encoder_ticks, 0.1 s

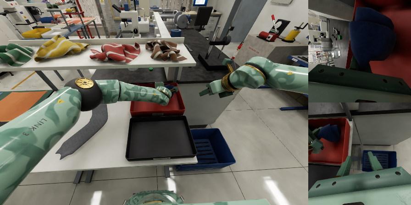R joints 115 68 -110 120 -129 66 -153, 535 -284 161, 52 15 -84, 26 -97 -1, 50. L joints 95 -7 -118 64 52 -71 34, 676 -55 65, 83 0 -55, -55 1 -83, 8. Torso joints 271. Base. Head -3 48. Camera 173 -4 505, 67 -3 -74, -5 -100 0
3355,2816,798,3416,580,2800,310,50,3130,1970,702,2779,2639,1244,2432,8,271,0,0,2048,2015,2593

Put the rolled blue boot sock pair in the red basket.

3355,2816,798,3417,580,2800,310,50,3126,1975,706,2803,2648,1222,2446,4,271,0,0,2048,2013,2594
